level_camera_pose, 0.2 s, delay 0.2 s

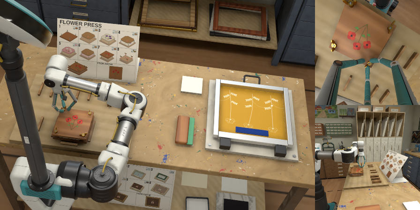R -353 1619 1246, 0 100 0, -99 0 16, 18, tips 0 -16 199, 13 7 200, -14 8 199. Base. Camera 1695, 4 78 62, 100 -6 0
R412905561500600500401500516018t500500500i500500500m500500500 B500500500

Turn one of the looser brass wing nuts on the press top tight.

R411905560499600500436500576019t500501500i500504501m501498499
